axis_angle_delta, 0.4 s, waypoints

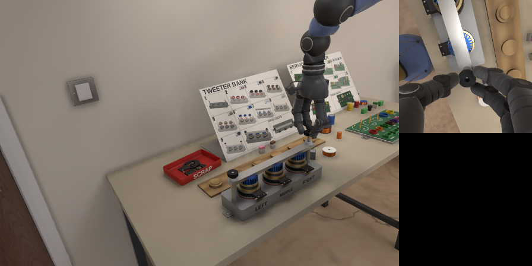R 658 -147 1020, -1 1 -100, 87 -50 -1, 19, tips 0 -21 176, 15 21 178, -15 20 178. Base. Camera 296 594 1382, 71 -58 -40, -66 -74 -11

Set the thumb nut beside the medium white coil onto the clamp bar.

position: 0.1 0.0 -0.3; rotation: -0.97 -0.24 -0.07 0.4; gripper: 0.4; thumb: 0.0 0.9 -0.3; index: 0.0 -0.8 -0.2; middle: 0.0 -0.8 -0.2
base: 0.0 0.0 0.0
